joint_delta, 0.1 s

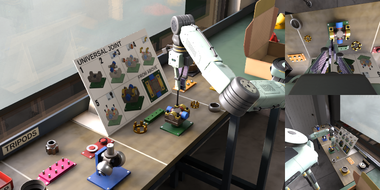R joints -62 105 63 112 -115 -108 155, 626 20 167, 1 0 -100, 53 85 0, 4. Torso joints 620. Base. Camera 497 1368 876, 17 -86 -49, -98 -20 0

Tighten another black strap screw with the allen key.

R502502493495496494530496 T499
